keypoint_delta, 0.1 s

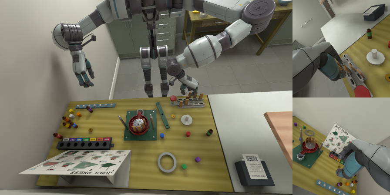R -395 539 514, 0 100 -3, -2 -3 -100, 41, tips 21 27 153, 34 89 154, 9 88 155. L 195 784 537, 0 100 -1, -98 0 20, 18, tips 21 -31 153, 23 -84 155, 9 -54 93. Base. Camera 899, -10 82 56, 99 13 0

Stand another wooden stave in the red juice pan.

R500500500500500496500500505t500500500i500500500m500500500 L500504501495500501504500499t501500500i500500500m500500500 B500500500
